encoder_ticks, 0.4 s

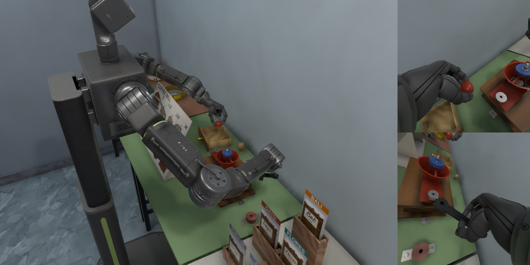R joints 29 59 -46 92 89 -51 -38, 481 -275 174, -8 6 -99, 61 79 0, 5, tips 15 26 90, 15 49 92, 6 37 53, -8 34 48, -18 34 44. L joints 53 47 -79 115 36 -49 72, 473 59 226, -8 -37 -93, -97 23 0, 23, tips 13 -20 104, 20 -56 105, 6 -56 105, -9 -36 47, -18 -35 43. Torso joints 850. Base. Camera -102 -1066 1058, 32 76 -57, 91 -42 -5
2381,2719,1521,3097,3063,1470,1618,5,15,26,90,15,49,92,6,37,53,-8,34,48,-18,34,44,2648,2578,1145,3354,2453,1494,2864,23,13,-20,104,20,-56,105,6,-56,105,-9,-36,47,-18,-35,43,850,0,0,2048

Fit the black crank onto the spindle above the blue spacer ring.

2379,2714,1520,3090,3063,1473,1613,0,15,32,88,16,42,88,6,37,53,-8,34,48,-18,34,44,2641,2575,1145,3346,2447,1500,2863,8,14,-29,103,20,-53,104,6,-52,103,-9,-36,47,-18,-35,43,891,0,0,2048
